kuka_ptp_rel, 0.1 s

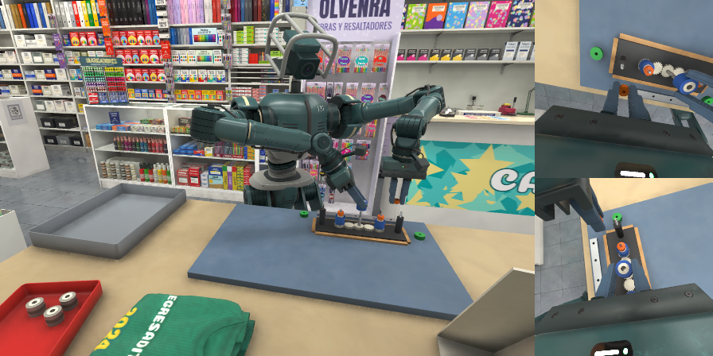R joints 100 33 -104 115 -107 43 33, 459 18 116, 35 54 -77, 85 -53 1, 27. L joints 109 29 -110 92 -73 80 27, 486 119 120, 0 0 -100, -53 -85 0, 17. Torso joints 365. Base. Camera 1043 -482 454, -88 32 -35, 34 94 1

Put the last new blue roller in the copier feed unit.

R: PTP_REL {A1 -0.75, A2 -0.02, A3 -0.26, A4 -0.06, A5 -1.09, A6 -0.31, A7 0.34}
R: GRIP(0.0)
L: GRIP(0.0)
